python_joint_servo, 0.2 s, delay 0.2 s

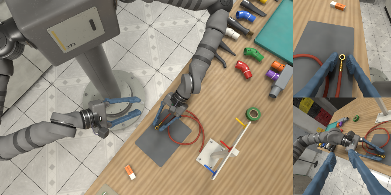R joints 64 46 -63 128 -105 47 -157, 433 45 256, 14 91 -39, 70 -37 -62, 32. L joints 70 57 -93 112 -96 37 -40, 503 110 22, 22 -69 -69, -96 -29 -1, 22. Camera 635 -16 1025, -26 14 -96, 51 86 -2
right.servo_j([1.124, 0.805, -1.096, 2.236, -1.826, 0.813, -2.743])
right.gripper.move(0.032)
left.servo_j([1.218, 1.003, -1.630, 1.950, -1.676, 0.642, -0.690])
left.gripper.move(0.022)

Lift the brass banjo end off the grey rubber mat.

right.servo_j([1.123, 0.804, -1.096, 2.234, -1.825, 0.813, -2.745])
left.servo_j([1.207, 0.997, -1.631, 1.938, -1.669, 0.637, -0.702])
left.gripper.move(0.012)
